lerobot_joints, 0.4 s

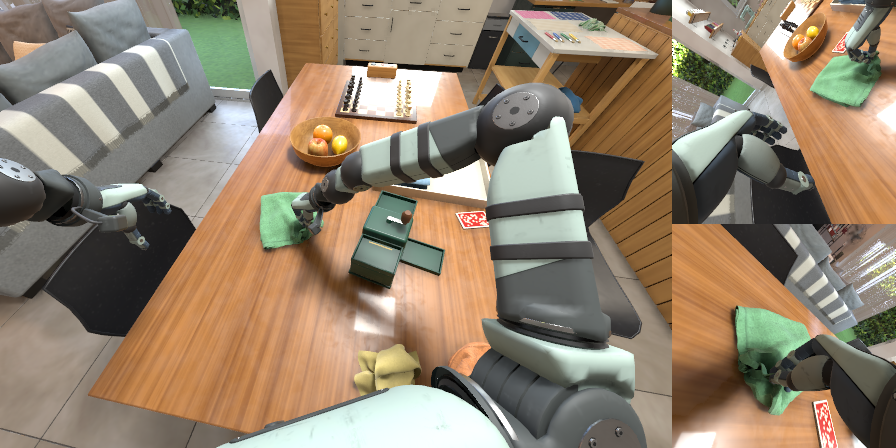R joints 125 19 41 103 20 2 -45, 535 -45 799, 0 0 -100, 77 64 0, 0, tips 12 36 105, 18 41 105, 6 44 105, -11 38 102. L joints 140 57 70 118 72 -8 -41, 467 230 966, -1 0 -100, -97 26 1, 66, tips 12 0 104, 17 -78 105, 3 -79 105, -11 -79 102. Torso joints 584. Base. Head -15 52. Camera 127 -18 1311, 59 -16 -79, -26 -97 0
{"right_j1.pos": 124.5, "right_j2.pos": 18.7, "right_j3.pos": 40.5, "right_j4.pos": 103.3, "right_j5.pos": 19.5, "right_j6.pos": 1.6, "right_j7.pos": -45.2, "right_grip.pos": 0, "right_thumb_x.pos": 12.2, "right_thumb_y.pos": 35.8, "right_thumb_z.pos": 105.0, "right_index_x.pos": 17.6, "right_index_y.pos": 41.3, "right_index_z.pos": 105.1, "right_middle_x.pos": 5.7, "right_middle_y.pos": 44.3, "right_middle_z.pos": 105.0, "right_ring_x.pos": -10.7, "right_ring_y.pos": 38.1, "right_ring_z.pos": 101.7, "left_j1.pos": 140.3, "left_j2.pos": 57.1, "left_j3.pos": 69.7, "left_j4.pos": 118.4, "left_j5.pos": 71.7, "left_j6.pos": -7.7, "left_j7.pos": -41.2, "left_grip.pos": 82, "left_thumb_x.pos": 12.4, "left_thumb_y.pos": 0.2, "left_thumb_z.pos": 104.5, "left_index_x.pos": 17.2, "left_index_y.pos": -78.3, "left_index_z.pos": 105.2, "left_middle_x.pos": 3.3, "left_middle_y.pos": -79.1, "left_middle_z.pos": 105.3, "left_ring_x.pos": -10.5, "left_ring_y.pos": -79.2, "left_ring_z.pos": 102.1, "t1.pos": 584.4, "forward.pos": 0.0, "left.pos": 0.0, "turn_left.pos": 0.0, "pan.pos": -15.0, "tilt.pos": 51.9}

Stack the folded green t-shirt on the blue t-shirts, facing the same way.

{"right_j1.pos": 122.3, "right_j2.pos": 19.2, "right_j3.pos": 39.2, "right_j4.pos": 102.8, "right_j5.pos": 15.5, "right_j6.pos": 0.3, "right_j7.pos": -51.7, "right_grip.pos": 0, "right_thumb_x.pos": 18.4, "right_thumb_y.pos": 73.8, "right_thumb_z.pos": 81.0, "right_index_x.pos": 15.5, "right_index_y.pos": 20.2, "right_index_z.pos": 93.1, "right_middle_x.pos": 4.1, "right_middle_y.pos": 32.0, "right_middle_z.pos": 98.5, "right_ring_x.pos": -10.7, "right_ring_y.pos": 37.9, "right_ring_z.pos": 101.6, "left_j1.pos": 140.3, "left_j2.pos": 57.1, "left_j3.pos": 69.7, "left_j4.pos": 118.5, "left_j5.pos": 71.7, "left_j6.pos": -7.7, "left_j7.pos": -41.1, "left_grip.pos": 82, "left_thumb_x.pos": 12.5, "left_thumb_y.pos": 0.2, "left_thumb_z.pos": 104.5, "left_index_x.pos": 17.1, "left_index_y.pos": -79.1, "left_index_z.pos": 105.4, "left_middle_x.pos": 3.4, "left_middle_y.pos": -79.8, "left_middle_z.pos": 105.1, "left_ring_x.pos": -10.5, "left_ring_y.pos": -79.3, "left_ring_z.pos": 101.7, "t1.pos": 584.4, "forward.pos": 0.0, "left.pos": 0.0, "turn_left.pos": 0.0, "pan.pos": -14.9, "tilt.pos": 52.0}
